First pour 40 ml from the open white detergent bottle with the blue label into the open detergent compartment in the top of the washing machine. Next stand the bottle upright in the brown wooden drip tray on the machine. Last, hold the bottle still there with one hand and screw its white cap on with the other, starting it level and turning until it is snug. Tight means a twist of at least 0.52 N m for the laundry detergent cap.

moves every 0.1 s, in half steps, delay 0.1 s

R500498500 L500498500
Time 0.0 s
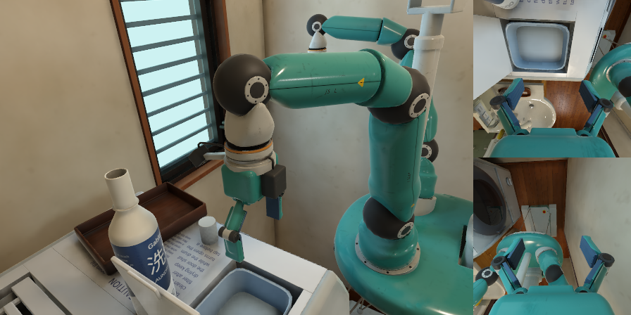C526 R568577527500600500560500580096e633537503 L503577340500600500560500580096e565536372

L497496502500496503500
L490494507501490504500
L480492517502480509500
L468490524502468516500
L461488529501460522500
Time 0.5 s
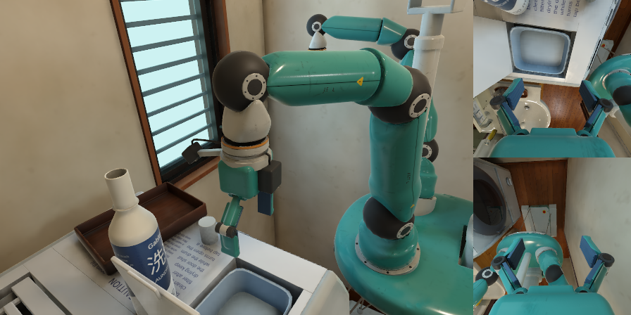C526 R568577527500600500560500580096e633537503 L498576344493600500546504589096e566536372

L461488531501458522500
L461486531501458522500
L458486531504458522500
L458486531504458522500
L458486531501458522500
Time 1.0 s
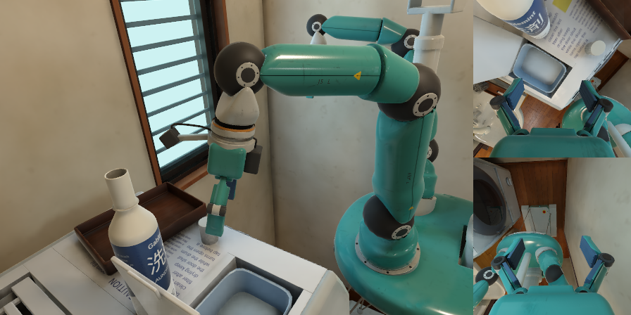C526 R568577527500600500560500580096e633537503 L488573352475597495510508599096e569535372

L458486531501458522500
L461486531502456523500
L460488530502456523500
L461488529502458523500
L465492521498462524500
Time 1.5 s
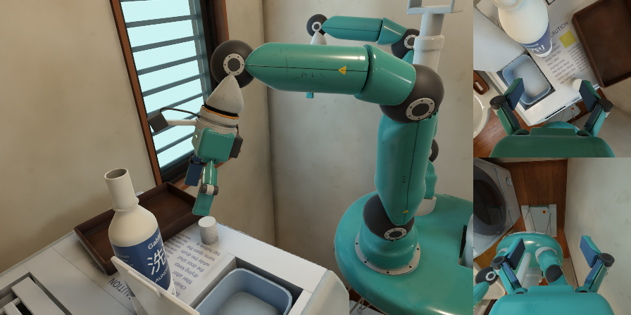C526 R568577527500600500560500580096e633537503 L475570361459589481464504593096e569536371

L470500507492464526500
L476508495486466528500
L484514485480470527500
L486518478477472527500
L486518478477472529500
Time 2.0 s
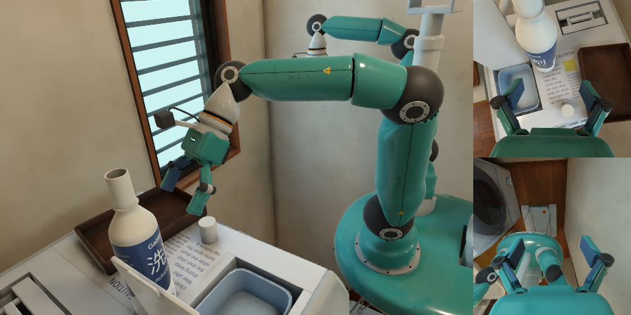C526 R568577527500600500560500580096e633537503 L469572360449574457439504579096e569536370

L487518480477472529500
L487516480476474528500
L490512483479478523500
L494508489486484515500
L498502494493492510500
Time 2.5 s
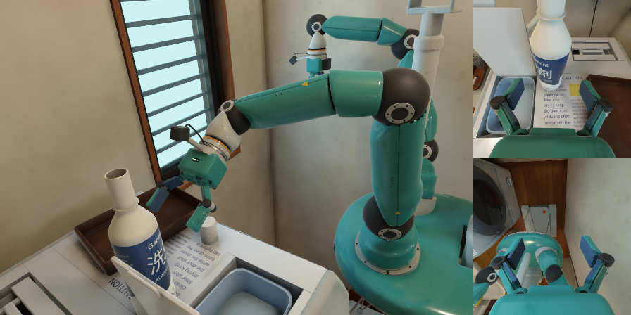C526 R568577527500600500560500580096e633537503 L466577355447550432422501562096e564537371

hold
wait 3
L500498500
hold
L500496500
hold
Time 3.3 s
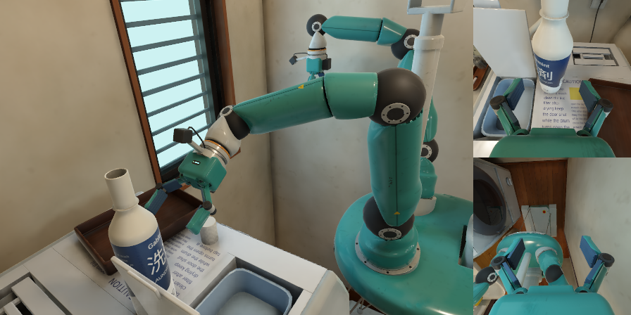C526 R568577527500600500560500580096e633537503 L465577354447547430420500560096e563537372

hold
L500498497
L493500488
L486500478
L477502465
L470504455
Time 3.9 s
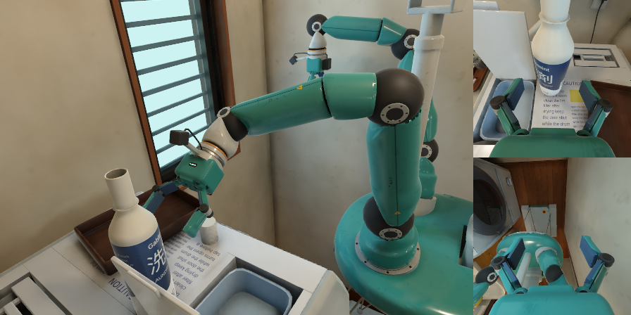C526 R568577527500600500560500580096e633537503 L464578352447547430420500560096e562537372

L467504452
L466504453500500500500
L471502461
L480502473
L489498486
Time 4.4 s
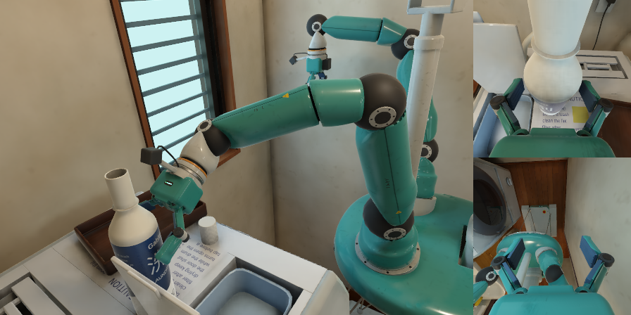C526 R568577527500600500560500580096e633537503 L454580339447547430420500560096e555539372

hold
hold
hold
L500498500500500500460
L502498499500500500460
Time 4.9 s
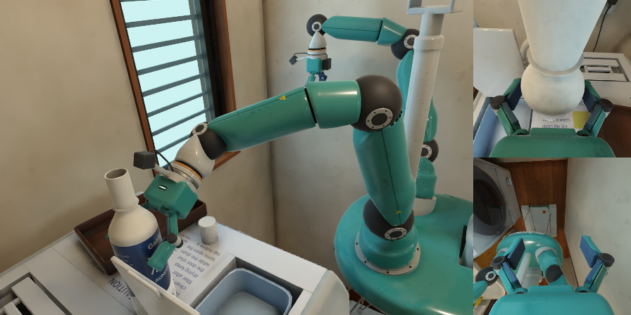C526 R568577527500600500560500580096e633537503 L453580338447547429420500560096e555539372

L502498499500500500460
L502498499500500500460
L500498500500500500460
L500498500500500500490
L500498500500500500490
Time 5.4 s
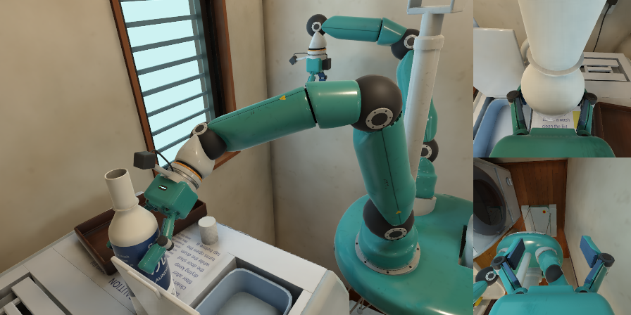C526 R568577527500600500560500580096e633537503 L453580338447547429420500560070e555539372

L500498500500500500490
hold
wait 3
L500488500
L503478500503500500500
L511466504507500500500
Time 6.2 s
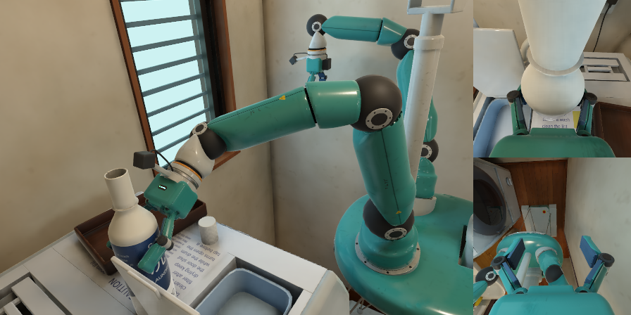C526 R568577527500600500560500580096e633537503 L453579338447547429420500560069e555539372

L520462510513500498500
L537470520524502495500
L553482531535502494500
L560488538542504494500
L564486540547504493500
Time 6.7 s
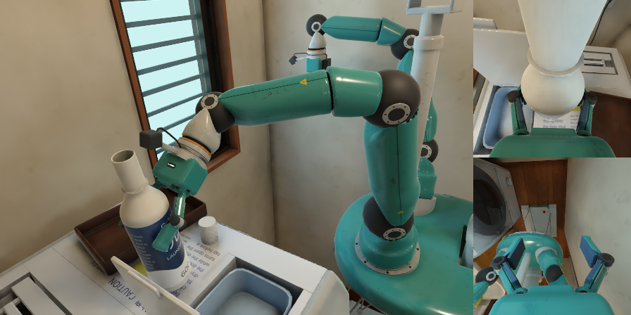C526 R568577527500600500560500580096e633537503 L463572344449564443421490560069e566536371

L565478541548504492500
L565474541548504492500
L562488541547502493500
L560508538544502492500
L556538536540502493500
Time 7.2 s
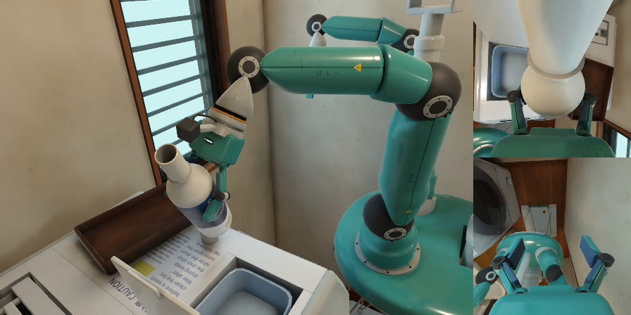C526 R568577527500600500560500580096e633537503 L480569355452585479421469554069e579535371

L552564534538502494500
L550578530537500493500
L547578530537500493500
L536566528538502491500
L525552524538500491500
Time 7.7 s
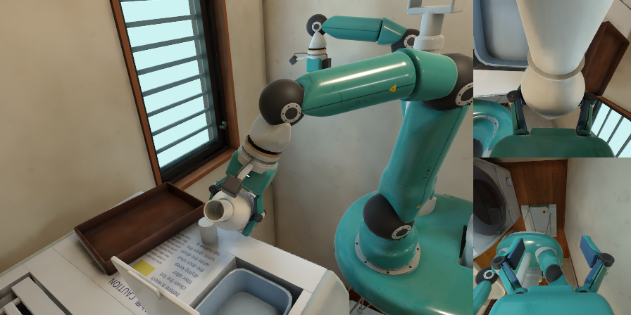C526 R568577527500600500560500580096e633537503 L492586363456590508420458543069e587534377

L513534515536500491500
L504518509532500493500
L502510506528500494500
L502508506525500494500
L501506504524500495500
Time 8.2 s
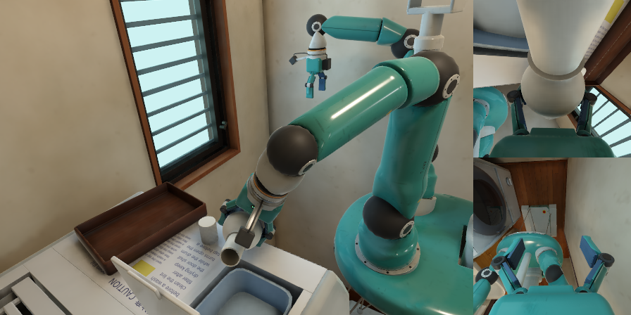C526 R568577527500600500560500580096e633537503 L496596368463585538417451527069e578533380

L501506502522500496500
L501504502518500497500
L501502502513500498500
hold
hold
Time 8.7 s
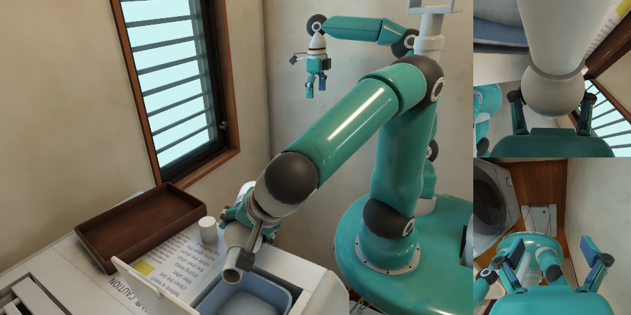C526 R568577527500600500560500580096e633537503 L496598368465579551416450519069e573534378

hold
L503496500504500499500
L502494499509500498500
hold
hold
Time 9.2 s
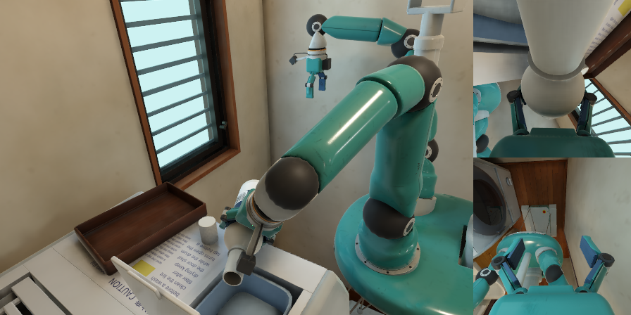C526 R568577527500600500560500580096e633537503 L496598368466577554415450518069e572534378

L501498502
hold
hold
hold
hold
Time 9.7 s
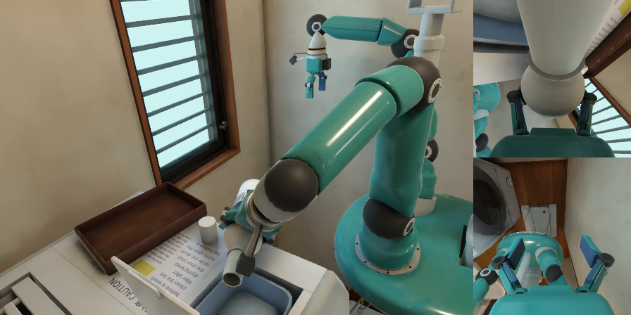C526 R568577527500600500560500580096e633537503 L496598368466577554415450517069e572534378

hold
hold
hold
hold
hold
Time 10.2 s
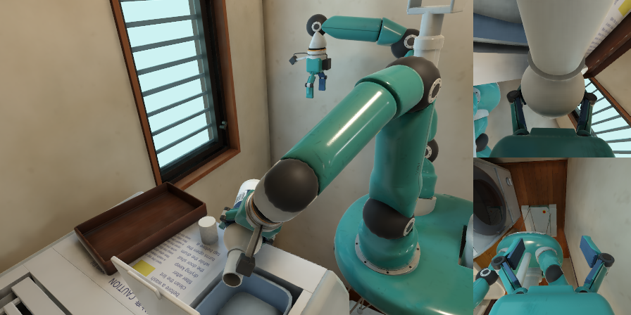C526 R568577527500600500560500580096e633537503 L496598368466577554415450517069e572534378

hold
hold
hold
hold
hold
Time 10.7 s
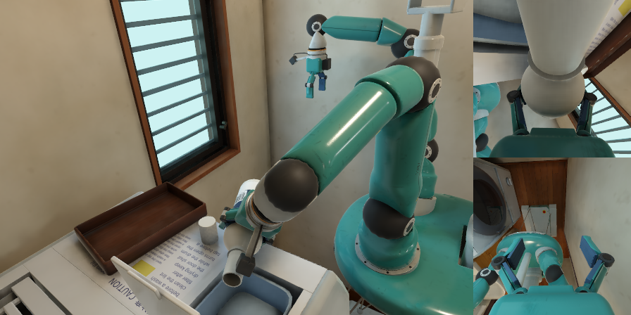C526 R568577527500600500560500580096e633537503 L496598368466577554415450517069e572534378

hold
hold
hold
hold
hold
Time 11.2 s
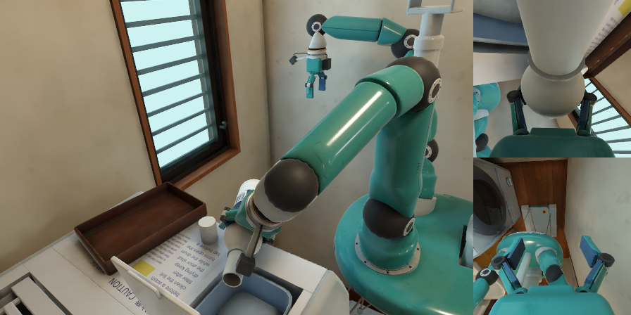C526 R568577527500600500560500580096e633537503 L496598368466577554415450517069e572534378

hold
hold
L502498499493500500500
L502498499484500502500
L501498502482500503500
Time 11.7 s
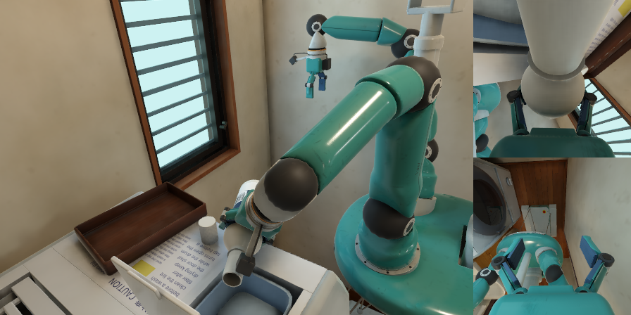C526 R568577527500600500560500580096e633537503 L496599368466579551415451520069e574534379

L502498499485500503500
L502498499492500503500
hold
L500496500500500500500
hold
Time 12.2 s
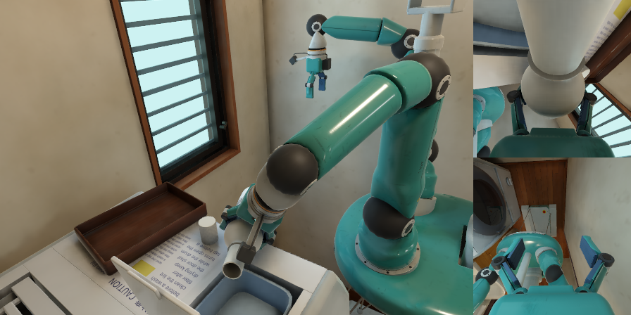C526 R568577527500600500560500580096e633537503 L496599368464582544416451524069e577533380

hold
L502494499509500498500
L503494500515500497500
L500496500515500497500
L500494500515500497500
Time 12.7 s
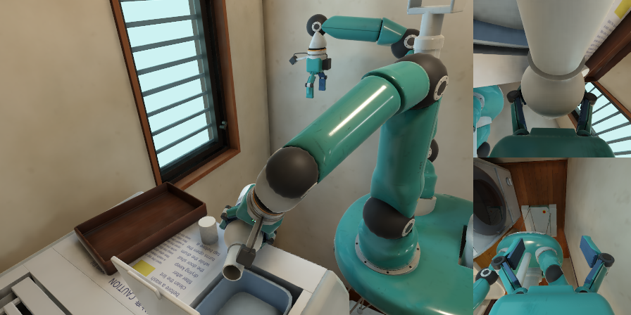C526 R568577527500600500560500580096e633537503 L496598368465581548416451522069e575533379

L502490499516500498500
L502488499514500499500
L502492499509500498500
L500494500
hold
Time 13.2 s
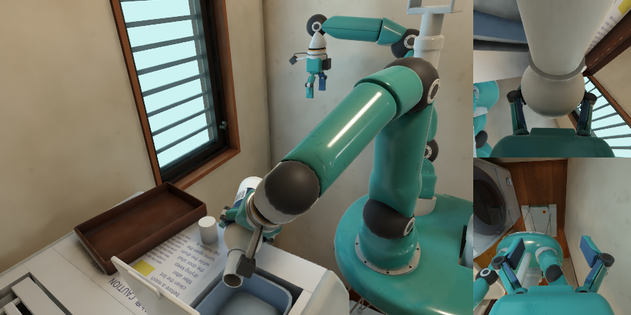C526 R568577527500600500560500580096e633537503 L496597368466575557415450516069e571534377

hold
hold
hold
hold
hold
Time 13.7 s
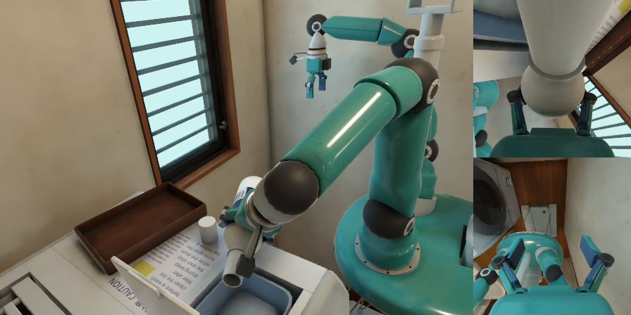C526 R568577527500600500560500580096e633537503 L496597368466575557415450516069e571534377

hold
hold
hold
hold
hold
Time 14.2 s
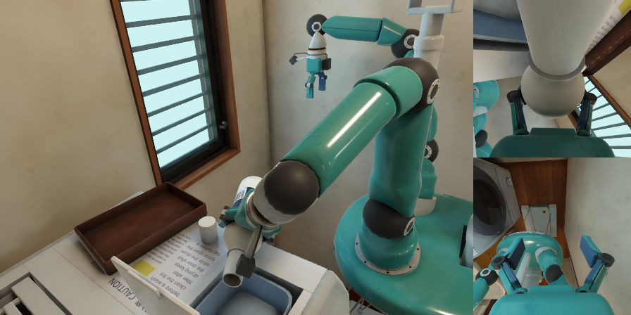C526 R568577527500600500560500580096e633537503 L496597368466575557415450516069e571534377

hold
hold
hold
hold
hold
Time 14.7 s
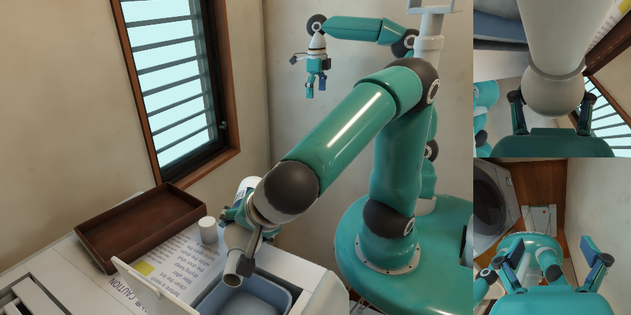C526 R568577527500600500560500580096e633537503 L496597368466575557415450516069e571534377

hold
hold
hold
hold
L500502500493500500500
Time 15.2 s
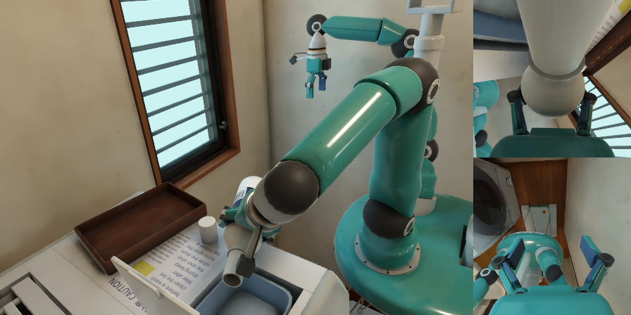C526 R568577527500600500560500580096e633537503 L496597368466575557415450516069e571534377

L501506502485500503500
L503504500482500503500
L502500499484500502500
L500496497491500502500
L502496499
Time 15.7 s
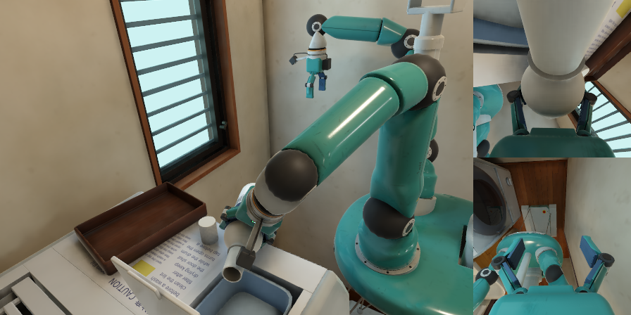C526 R568577527500600500560500580096e633537503 L496598368465581547416451522069e575533379

hold
hold
hold
L500496500507500500500
L500494500513500498500
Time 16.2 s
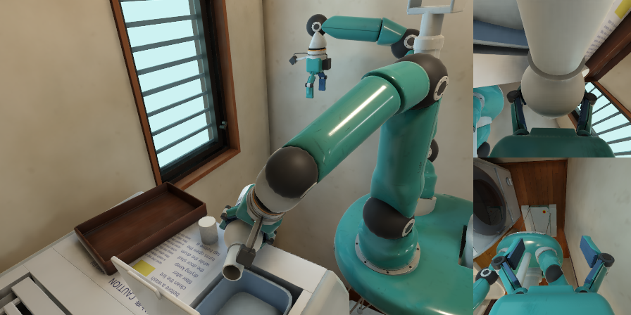C526 R568577527500600500560500580096e633537503 L496598368465581546416451523069e575533379

L500494500515500497500
L502492499515500497500
L502486499516500498500
L500484497515500497500
L499488498509500498500
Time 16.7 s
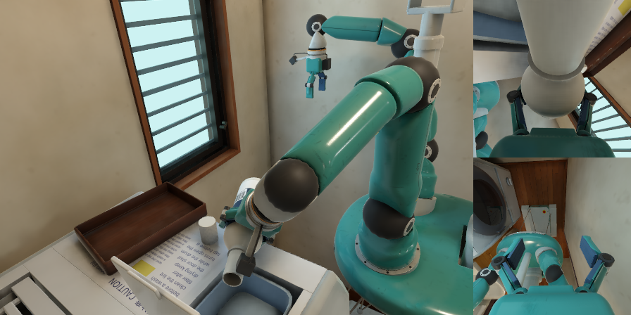C526 R568577527500600500560500580096e633537503 L496597368466575557415450516069e571534377

hold
L503496500
hold
hold
hold
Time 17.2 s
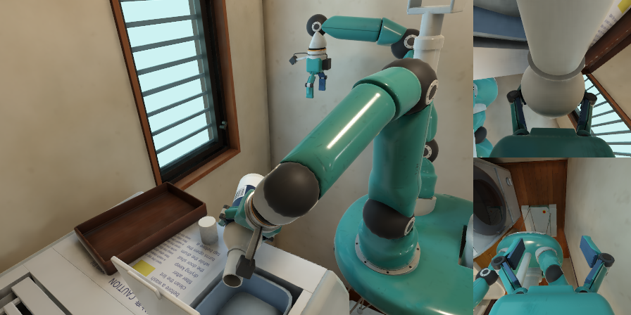C526 R568577527500600500560500580096e633537503 L496596368467573559415450514069e570534377

hold
hold
hold
hold
hold
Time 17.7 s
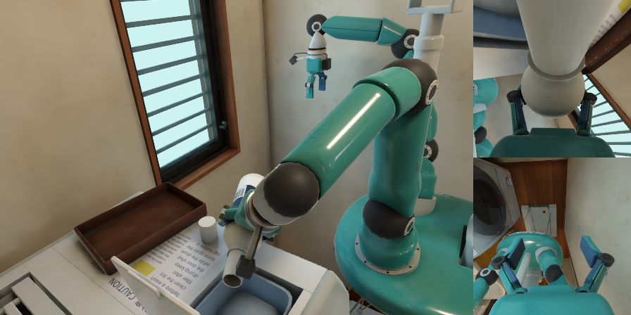C526 R568577527500600500560500580096e633537503 L496596368467573559415450514069e570534377

hold
hold
hold
hold
hold
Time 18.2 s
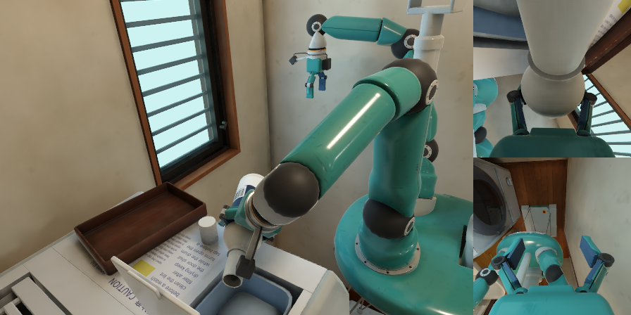C526 R568577527500600500560500580096e633537503 L496596368467573559415450514069e570534377

hold
hold
hold
hold
hold
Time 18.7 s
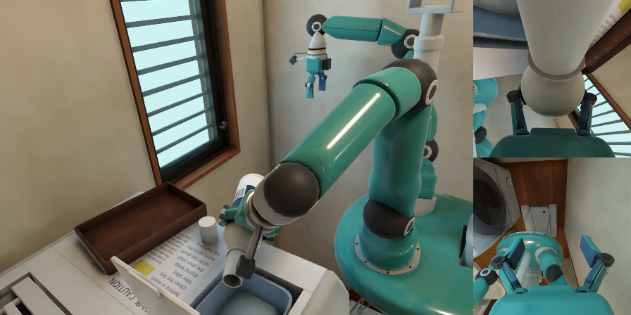C526 R568577527500600500560500580096e633537503 L496596368467573559415450514069e570534377

hold
hold
L500504500493500500500
L501512502487500502500
L501508502482500503500
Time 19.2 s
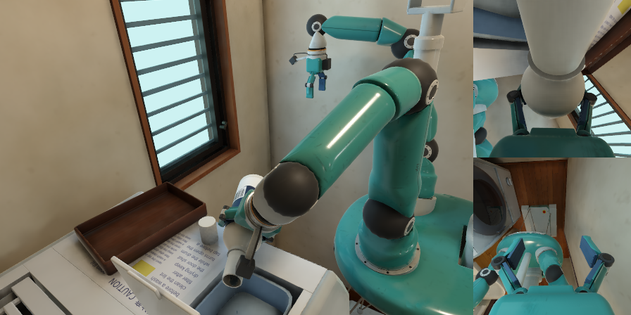C526 R568577527500600500560500580096e633537503 L496597368467575558415450515069e570534377

L502502499482500503500
L502498499
L502496499498500501500
hold
hold
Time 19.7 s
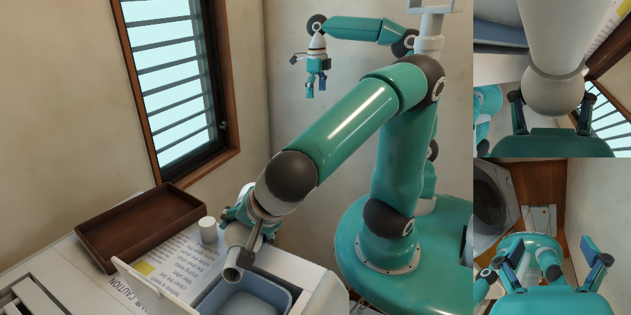C526 R568577527500600500560500580096e633537503 L496598368465580549416450521069e574533379

hold
L500496500507500500500
L500494500513500498500
L502490499515500497500
L502484499515500497500
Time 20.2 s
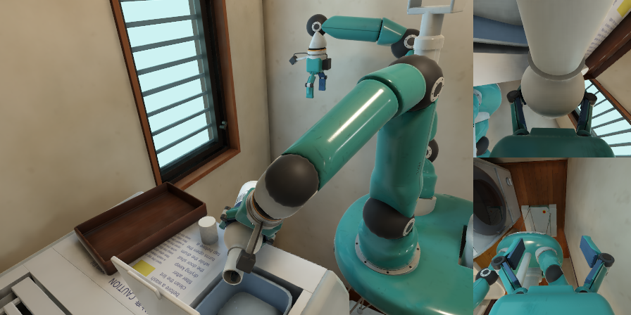C526 R568577527500600500560500580096e633537503 L496598368466577554415450518069e572534378

L502482499515500497500
L500482497515500497500
L500488497509500498500
hold
L501496502
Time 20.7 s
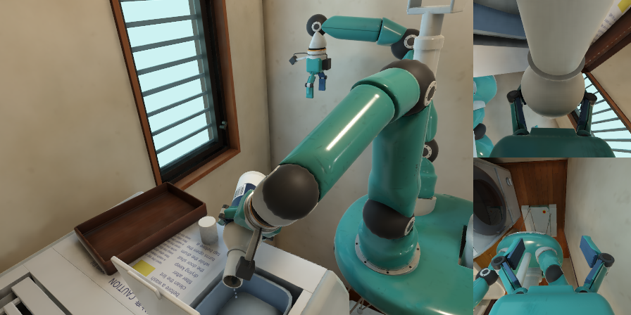C526 R568577527500600500560500580096e633537503 L496595368468572562414450512069e569535376

hold
hold
hold
hold
hold
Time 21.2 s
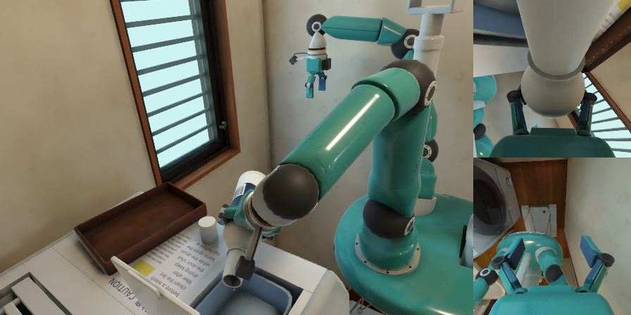C526 R568577527500600500560500580096e633537503 L496595368468572562414450513069e569535376

hold
hold
hold
hold
hold
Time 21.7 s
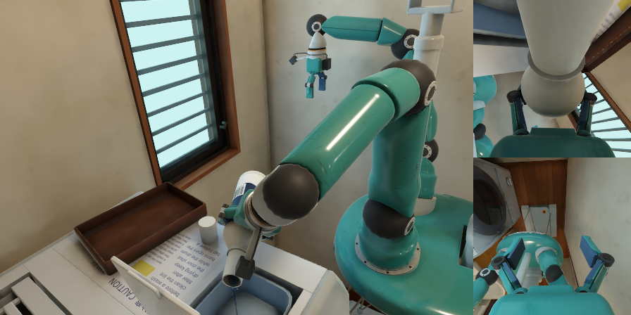C526 R568577527500600500560500580096e633537503 L496595368468572562414450513069e569535376

hold
hold
hold
hold
hold
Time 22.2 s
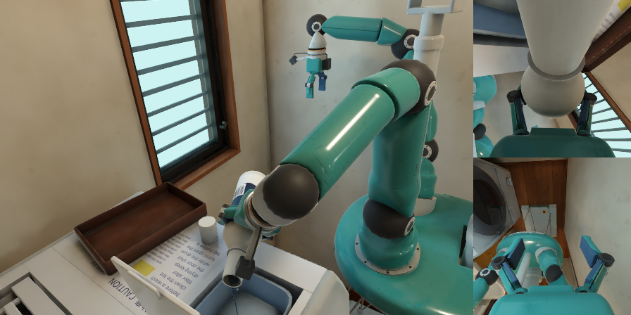C526 R568577527500600500560500580096e633537503 L496595368468572562414450513069e569535376

hold
hold
hold
hold
L502500499496500501500
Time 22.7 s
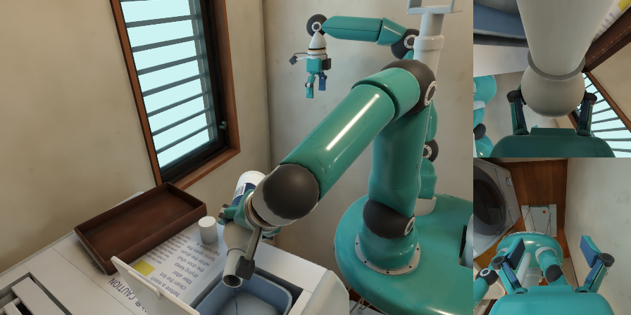C526 R568577527500600500560500580096e633537503 L496595368468572562414450513069e569535376

L500504500487500502500
L501508502478500504500
L503510500470500507500
L503502498466500508500
L501488494463500507500
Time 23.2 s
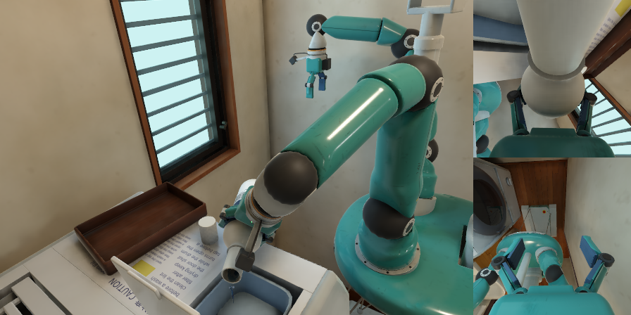C526 R568577527500600500560500580096e633537503 L496598368464581546416450523069e577533380

L498476491460500507500
L497466490460500507500
L485456496463500507500
L469446505466502508500
L452436516470502510500
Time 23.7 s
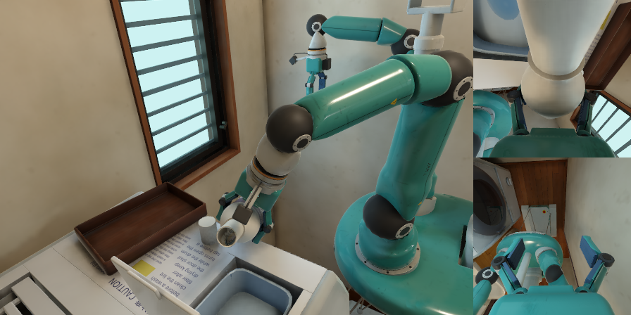C526 R568577527500600500560500580096e633537503 L494591367459590516419456539069e586533378

L440430527473502510500
L437428532473502510500
L435430530473502510500
L433438534471504511500
L430448539468504511500
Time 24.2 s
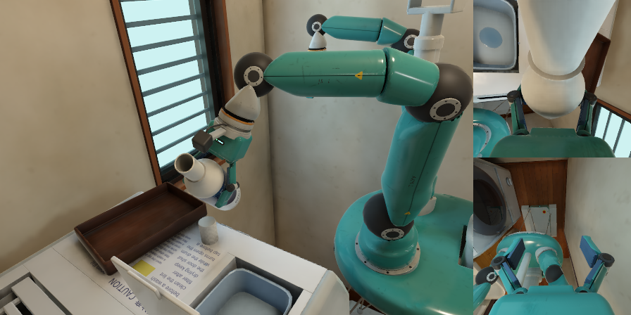C526 R568577527500600500560500580096e633537503 L478573373451587491424463553069e576536368

L427462546464506512500
L424476551461510514500
L432482553459510515500
L445486553461510514500
L466492552460510512500
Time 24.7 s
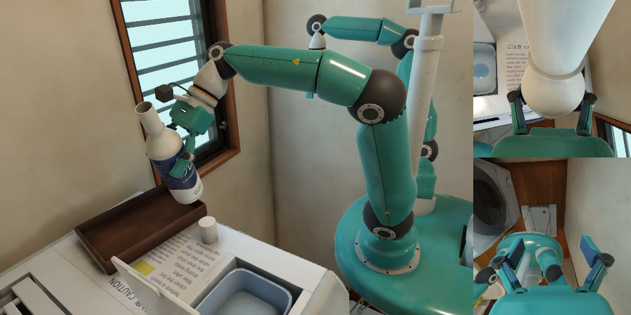C526 R568577527500600500560500580096e633537503 L456563388439570463432479570069e553538378

L482498550458512511500
L492504546463510510500
L496510538470508507500
L498514524482506503500
L499514508493502500500
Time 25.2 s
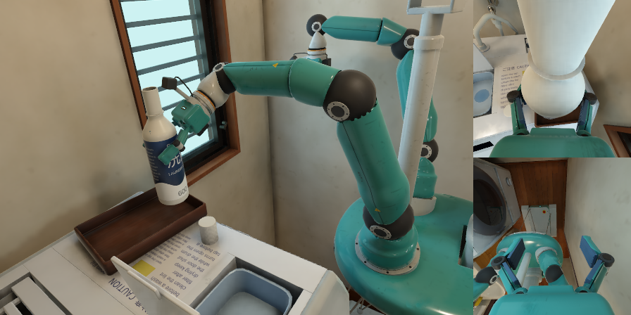C526 R568577527500600500560500580096e633537503 L452565400430550449440498580069e549539384

L503506500498500501500
hold
hold
hold
hold
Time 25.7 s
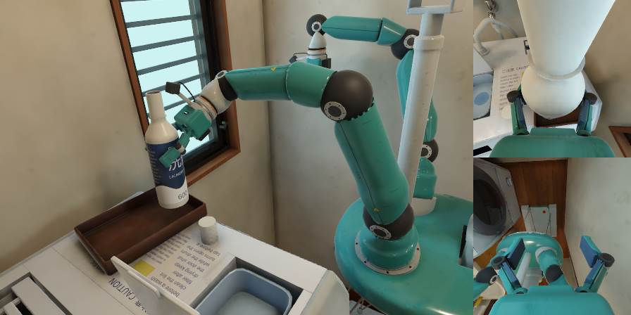C526 R568577527500600500560500580096e633537503 L452567401429547448441500580069e548539385

hold
hold
L502496499
hold
hold
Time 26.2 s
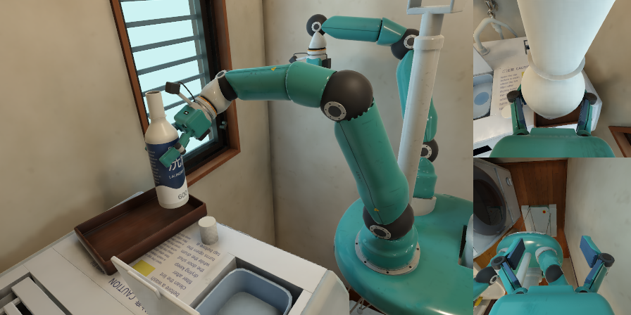C526 R568577527500600500560500580096e633537503 L452567401429547448440500580069e548539385

hold
hold
hold
hold
hold
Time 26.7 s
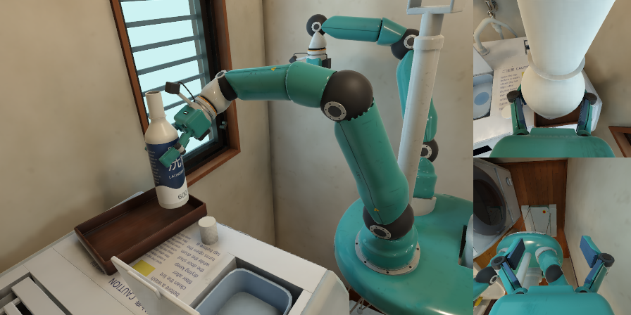C526 R568577527500600500560500580096e633537503 L452567401429547448440500580069e548539385

hold
hold
hold
hold
L498504497
